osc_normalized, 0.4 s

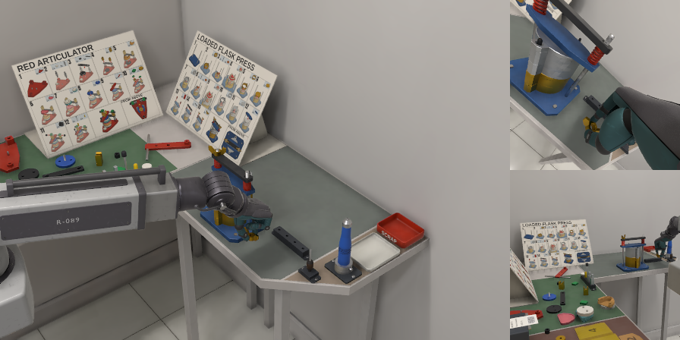R 670 -90 918, 0 0 -100, 99 16 0, 0, tips 15 33 122, 16 62 122, 6 33 78, -8 29 71, -16 30 62. Base. Camera -47 -1183 2029, 46 68 -57, 83 -56 -1

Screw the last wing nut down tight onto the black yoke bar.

[0.092, 0.148, 0.531, -0.007, -0.006, 0.121, 1.00, 0.000, 0.036, -0.017, 0.007, -0.041, -0.012, 0.000, -0.005, -0.023, 0.001, -0.008, -0.024, -0.004, 0.006, -0.021, 0.000, 0.000, 0.000]
